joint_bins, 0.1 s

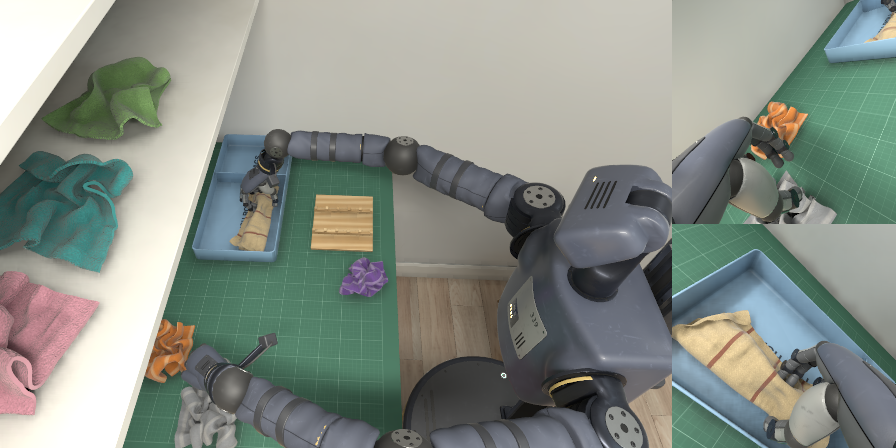R joints 83 40 -79 37 85 -65 -8, 704 -433 826, -21 -2 -98, 97 8 -21, 44, tips 15 17 124, 24 76 125, 6 76 125, -10 40 66, -21 39 60. L joints 108 16 -135 60 -32 26 162, 726 69 873, 4 -16 -99, -82 57 -12, 30, tips 15 -24 125, 24 -69 125, 6 -69 125, -10 -41 66, -22 -39 60. Torso joints 569. Base. Camera 463 447 1840, 3 -63 -78, -100 -4 0

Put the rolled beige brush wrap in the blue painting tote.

128 129 128 129 128 130 128 133 128 126 128 128 130 128 128 130 128 128 128 128 128 128 128 128 128 128 128 128 128 128 80 128 128 128 128 128 128 128 128 128 128 128 128 128 128 128 128 128 128 128
